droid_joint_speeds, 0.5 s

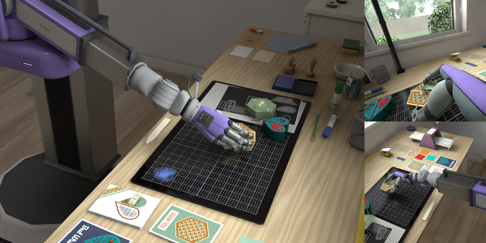R joints -79 76 142 56 -19 -3, 108 796 78, -58 55 -61, 60 78 14, 70, tips 16 3 123, 22 81 123, 3 93 123, -13 90 119, -28 87 105. Torso joints 572. Camera 1092 1069 777, -76 -35 -55, -43 90 2

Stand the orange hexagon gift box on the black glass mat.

[0.29, -0.01, 0.125, 0.65, -0.22, -0.62, 0.41, 0.002, 0.004, 0.000, 0.000, 0.000, 0.000, 0.000, 0.000, 0.000, 0.000, 0.000, 0.000, 0.000, 0.000, 0.000, 0.000]
